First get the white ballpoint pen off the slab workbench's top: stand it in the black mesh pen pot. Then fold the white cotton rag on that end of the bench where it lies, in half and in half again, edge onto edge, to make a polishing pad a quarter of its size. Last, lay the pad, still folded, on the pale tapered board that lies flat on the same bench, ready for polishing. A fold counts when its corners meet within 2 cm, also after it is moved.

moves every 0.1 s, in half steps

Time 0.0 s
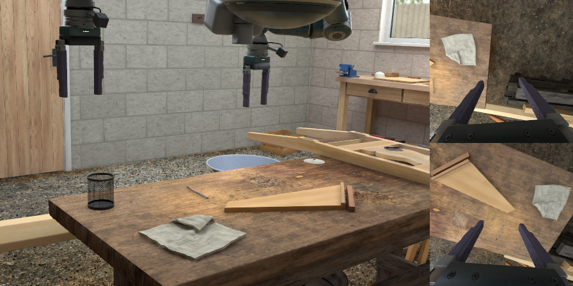C512 R532555642500600500436500423080e587493636 L428539537500600500436500423080e450479485

R500500500500500500460 L500500500500500500460
R493498505502502502460 L503502505502506500460
R480496514505504505460 L509504515504516499460
R456494527510510510500 L521506533510532498500
R431490542517516515460 L531510551516548497460
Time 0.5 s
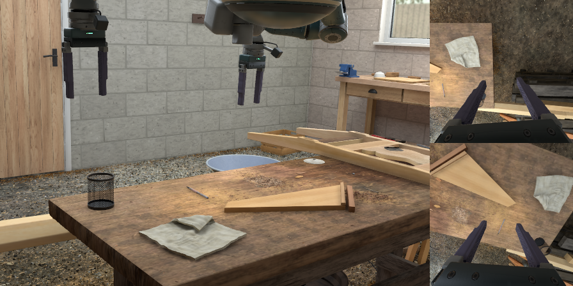C512 R526554646495600506432501427062e585495636 L431540542501600505424504435065e450479486

R411486557522520520500 L542512565520566498463
R399482565527524523500 L550514576522578498500
R397482568527524525500 L555516581524584495500
R404482562525522524500 L555516583525586495500
R428486547520516518500 L555514581527584494500
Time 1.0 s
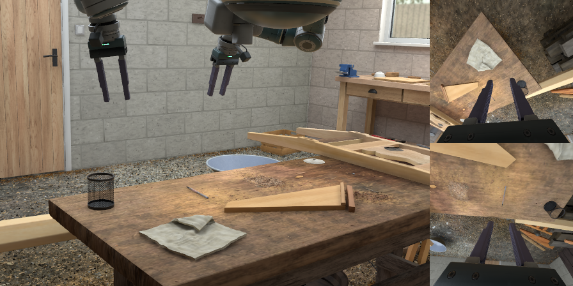C512 R500550663480593530418501442036e568501636 L445544562515597521401514506033e449486494

R451490532513512512500 L557514578526584497500
R475496517507506507500 L553514573524580497500
R491498508 L548512564522572498500
L536510548518554496500
R500500500 L523506532512536498500
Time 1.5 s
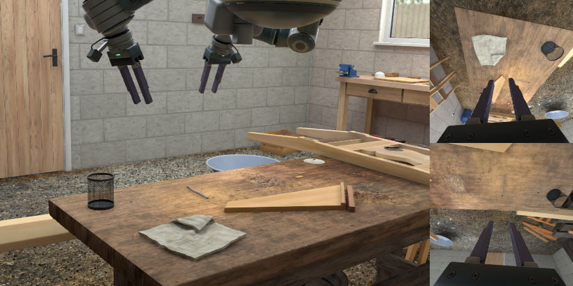C512 R496549666477591535416500445036e563502635 L457548579533591524425510565032e449493509

L511502516506520501500
L505502505
L502500500502502500500
L500500500
hold
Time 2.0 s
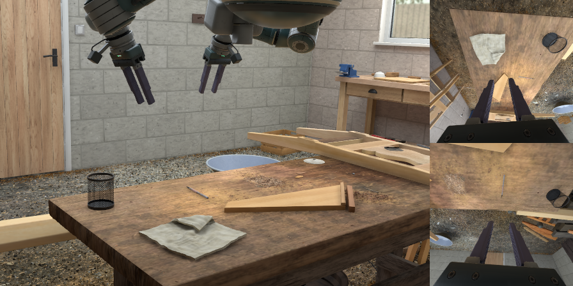C512 R496549666477591535416500445036e563502635 L458548580534591524429509570032e449494511

hold
R500502500 L500502500
R500510500e502508500 L500508500e498506500
R500518500e502518500 L500518500e498516500
R500526500e502528502 L500528500e498526500
R500534500e500536502 L500534500e500536500
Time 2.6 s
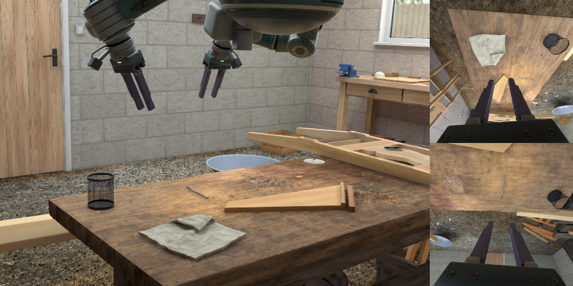C512 R496554666477591535416500445036e563506635 L458553580534591524429509570032e449497512

R500542500e502542500 L500542498e500542500
R500550500e502544498 L500550500e502544500
R500550500e502544498 L500550500e502544502
R500548500e502544498 L500548500e502544500
R500544500e502542500 L500544500e500542500
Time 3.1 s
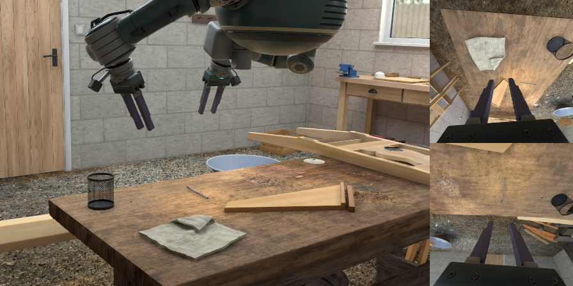C512 R496567666477591535416500445036e564517635 L458566580534591524429509570032e449509511

R500540500e502542500 L500540500e500540500
R500536500e500540500 L500536500e500540500
R500540500e500540500 L500540500e500540500
R500540500e500540500 L500540500e500540500
R500538500e500540500 L500538500e500538500
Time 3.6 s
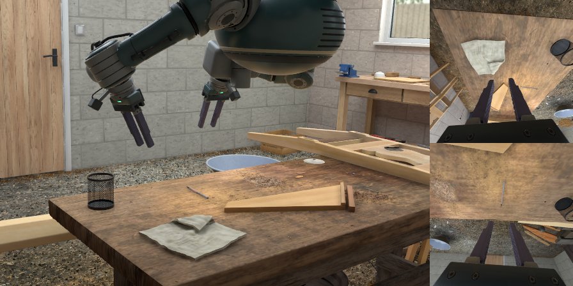C512 R496577666477591535416500445036e564528634 L458575580534591524429509570032e449520511

R500536500e500540500 L500536500e500538500
R500540500e500540500 L500540500e500540500
R500542500e500540500 L500540500e500540500
R500540500e500540502 L500540500e500540500
R500540500e500540500 L500542500e500542500
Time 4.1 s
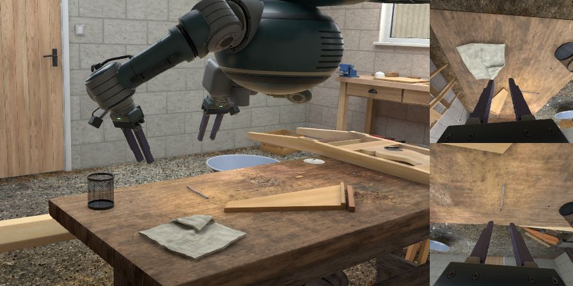C512 R496587666477591535416500445036e564539635 L458586580534591524429509570032e449531511

R500540500e500542500 L500542500e500542500
R500542500e500542500 L500540500e500540500
R500542500e500542500 L500542500e500540500
R500538500e500540500 L500540500e500540500
R500538500e500540502 L500538500e500540500
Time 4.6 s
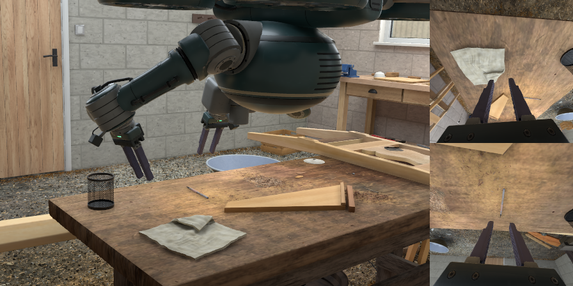C512 R496599666477591535416500445036e564550634 L458598580534591524429509570032e449542511

R498540500e500540502 L500540500e500542500
R500544500e500542500 L500542500e500542500
R500540500e502542500 L500540500e500540500
R500542500e502542500 L500542500e500542500
R500540500e500542500 L500540500e500542500
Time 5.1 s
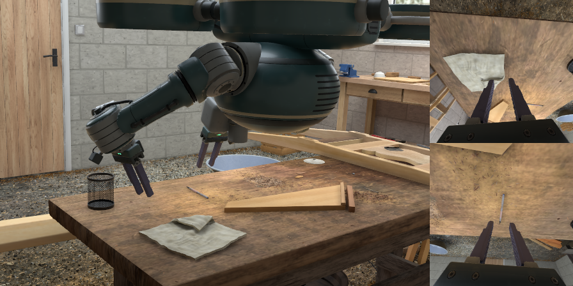C512 R496611666477591535416500445036e564561635 L458609580534591524429509570032e449553511

R500538500e500542500 L500538500e500540500
R500532500e500538502 L500532500e498536500
R500524500e501530504 L500524500e498530500
R500514500e500518502 L500514500e498518500
hold
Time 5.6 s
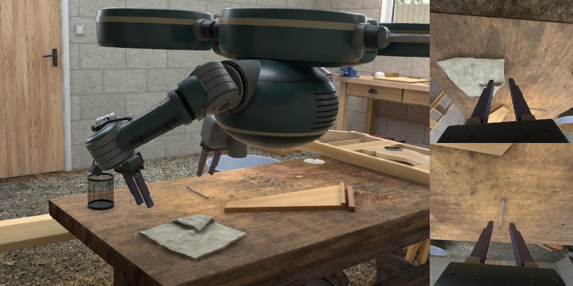C512 R496617666477591535416500445036e563570635 L458616580535591524429509570032e449562511

hold
R500502500
hold
L500502500
R500504500
R500512500
R498522502
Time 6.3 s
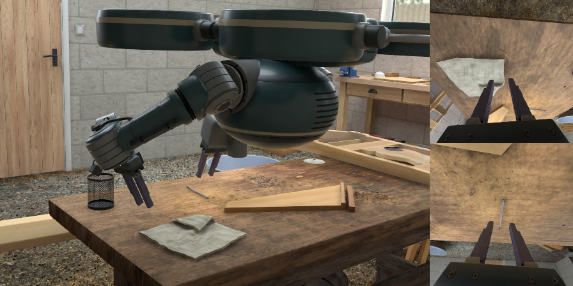C512 R495619666477591535416500445036e563570635 L458616580534591524429509570032e449561511

R496538503500502500500
R497550505
R497558505
R497558505
R498548500
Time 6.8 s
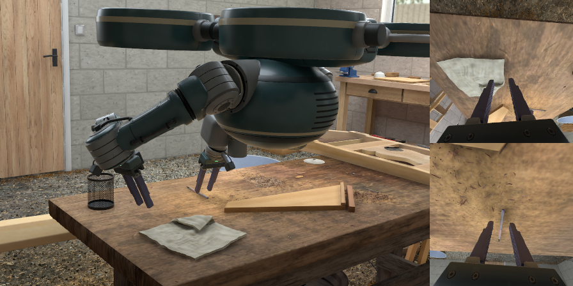C512 R495632667478591535416500446036e562574632 L458616580534591524429509570032e449561511

R498534500500502502500
R498520500
R500510500
R500510500
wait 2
R500510500500500500464
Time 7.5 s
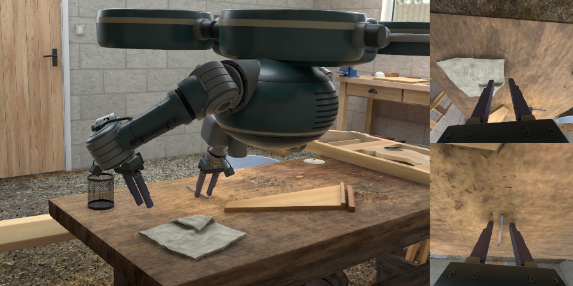C512 R494635667477591536415500447036e561575630 L458616580534591524429509570032e449561511

hold
hold
hold
hold
hold
hold
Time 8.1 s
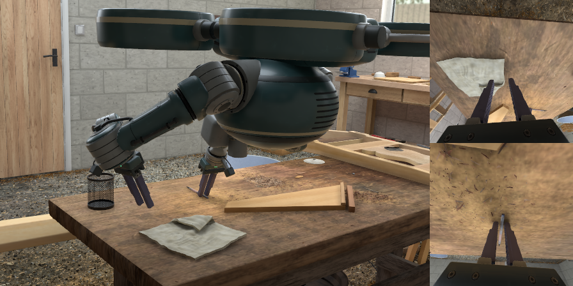C512 R495635667478590536415500447009e561575630 L458616580534591524429509570032e449561511

hold
hold
hold
hold
Re500490512
Re500480520
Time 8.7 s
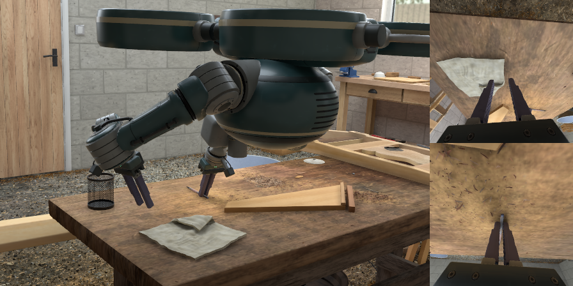C512 R495635667477590536415500447007e561574631 L458616580534591524429509570032e449562511

Re500478522
Re498480521
R498506500
R500498500
R498484498498500500500
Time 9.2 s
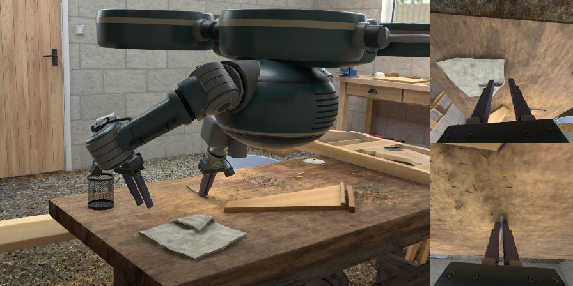C512 R495635667477591536415500447007e562570635 L458616580534591524429509570032e449562511

R493466495496504503500
R482454491491510508500
R468448482482518514500e488484511
R453448471475526519500
R438452466468534525500
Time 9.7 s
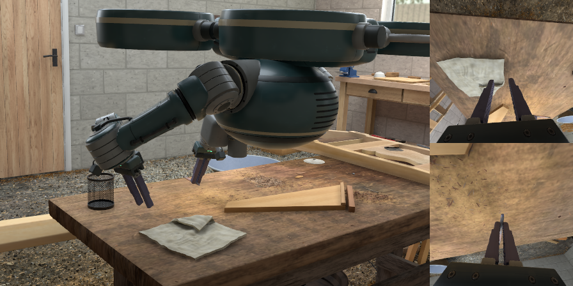C512 R486622662471592526409482463007e559567637 L458616580534591524429509570032e449561511

R429456459463542530500
R426456458462544532500
R425456460462544532500
R425454460462542532500
R425454460462542534500
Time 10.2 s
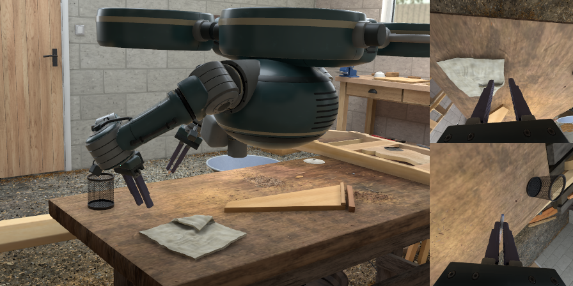C512 R468611653454588510412453507007e549569634 L458616580534591524429509570032e449561511

R423454460462544534500
R423454462462544532500
R423452462462544532500
R425452462462544532500
R425452464462544534500
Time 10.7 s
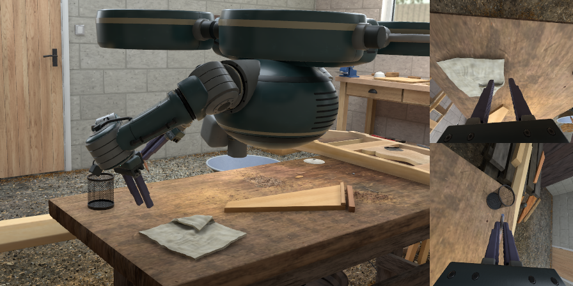C512 R445597641430571505446443562007e539572625 L458616580534591524429509570032e449561511

R423450464462544534500e465510458
R426450466462544532500
R426450468462544532500
R428452468460544533500
R433454469464542532500
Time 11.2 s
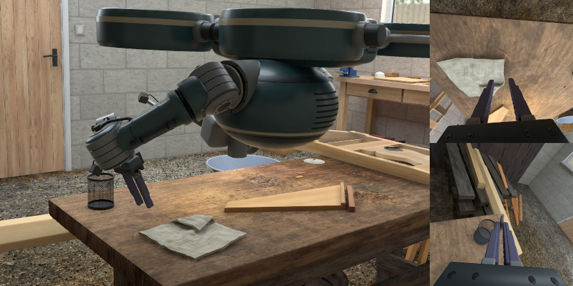C512 R427585633416553513489460591007e527573611 L458616580534591524429509570032e449562511

R442460473469536527500
R455470480476528521500
R471480487484520513500e481488475
R484490493491512508500e493492493
R493494497e498498498
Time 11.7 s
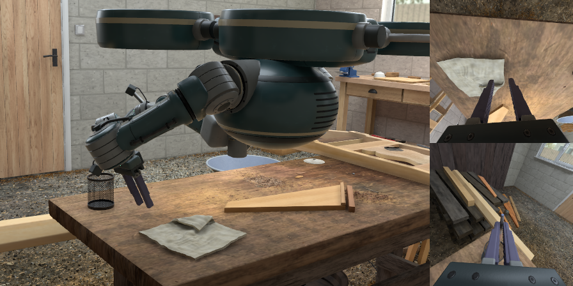C512 R416578628412541524517479596007e520570601 L458616580534591524429509570032e449561511

hold
hold
hold
R500510502
R500520502
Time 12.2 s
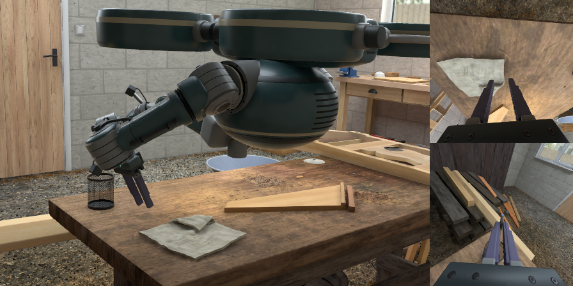C512 R416579628412541524517479596007e520570601 L458616580534591524429509570032e449562511

R500536502
R501554504
R503572505
R504582507
R502582508
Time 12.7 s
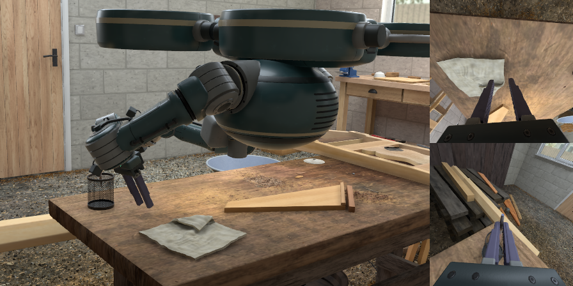C512 R417594630412541524517479596007e523573600 L458616580534591524429509570032e449562511

R502574508
R501558506
R500542502
R500526500
R500514500
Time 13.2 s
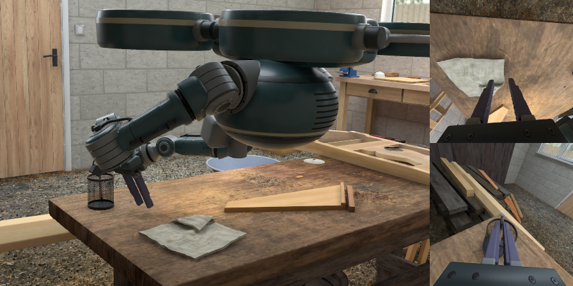C512 R417608631412541524517479596007e522572601 L458616580534591524429509570032e449562511

R500506500
hold
hold
R502506500500500498516
hold
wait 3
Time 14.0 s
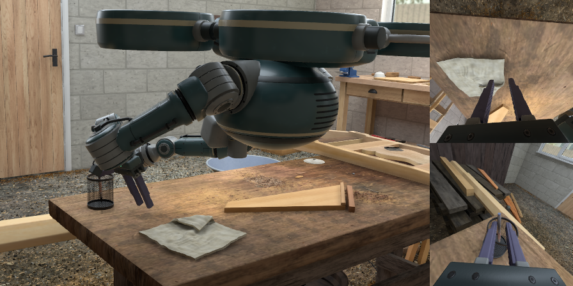C512 R417609631412542524517479596022e522572601 L458616580534591524429509570032e449562511

hold
R502496500 L500504500
R509492496 L500514500
R521488494e525526483 L500522500
R535480491500498500500e538534478 L500528500
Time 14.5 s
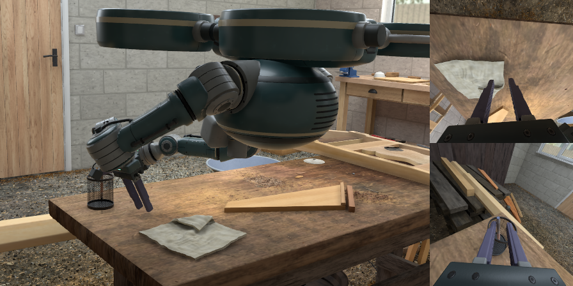C512 R420606630412542524517479596023e524575599 L458619580534591524429509570032e449563512

R551478490500494498500e551540488 L502528500
R567486487500486492500e562542506 L502524500
R580504480503474483500e567536521 L500516500
R587524476505462476500e569526537 L500508500
R595540475505450473500
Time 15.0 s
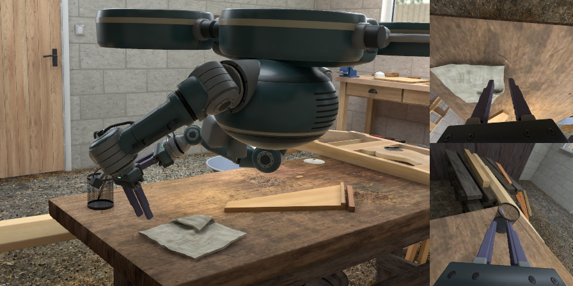C512 R437606626414551510497476597023e541584602 L458624580535591524429509570032e451564512

R601552476505444466500
R607558476505440464500
R611558476505438462500
R606552469505442464500
R598542458506448468500
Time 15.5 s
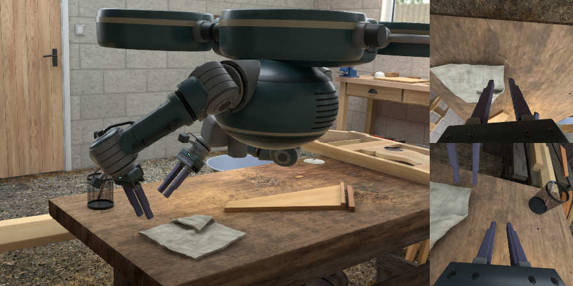C512 R468621617443577471438483576023e554583617 L458624580534591524429509570032e451564512

R586528440505456473500
R574514424504464477500
R563504410502470479500e515500501
R558498403500474482500e509502496
R551496406501478484500e502508487
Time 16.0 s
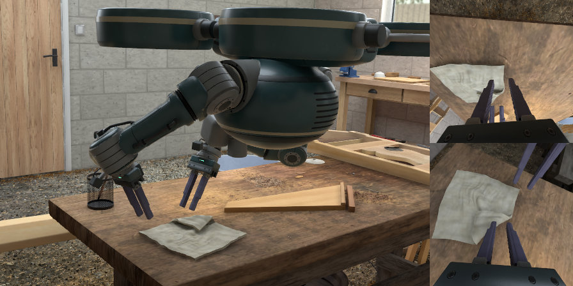C512 R486623595469586460416494554023e559583618 L458624580534591524429509570032e451564512

R544496414502480487500
R534496434500484490500
R522496459500490492500
R512498477499494496500
R504498491
